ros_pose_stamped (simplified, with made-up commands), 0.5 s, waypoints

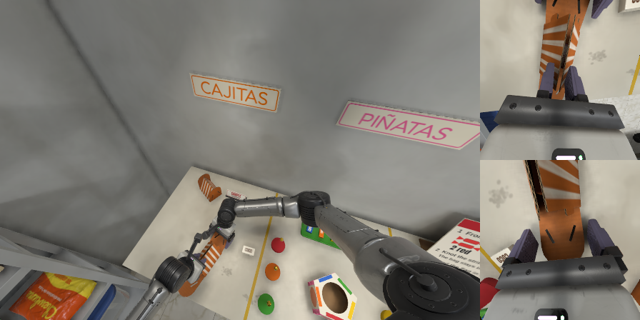R 457 -135 41, -10 41 -91, 97 24 0, 86. L 425 -15 92, 11 -41 -91, -97 -26 0, 22. Base. Camera 219 -50 861, 49 -42 -76, -65 -76 0
right_pose: {position: {x: 0.4572, y: -0.1352, z: 0.0410}, orientation: {x: -0.602, y: -0.768, z: -0.133, w: 0.172}}
right_gripper: {position: 0.0860}
left_pose: {position: {x: 0.4246, y: -0.0152, z: 0.0917}, orientation: {x: 0.775, y: -0.594, z: 0.173, w: 0.132}}
left_gripper: {position: 0.0216}
base: {forward: 0.0000, left: 0.0000, turn_left: 0.000}

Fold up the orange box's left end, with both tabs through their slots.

right_pose: {position: {x: 0.4573, y: -0.1351, z: 0.0412}, orientation: {x: -0.601, y: -0.769, z: -0.133, w: 0.172}}
right_gripper: {position: 0.0724}
left_pose: {position: {x: 0.4264, y: -0.0147, z: 0.0917}, orientation: {x: 0.771, y: -0.599, z: 0.172, w: 0.133}}
left_gripper: {position: 0.0215}
base: {forward: -0.0001, left: -0.0001, turn_left: 0.000}
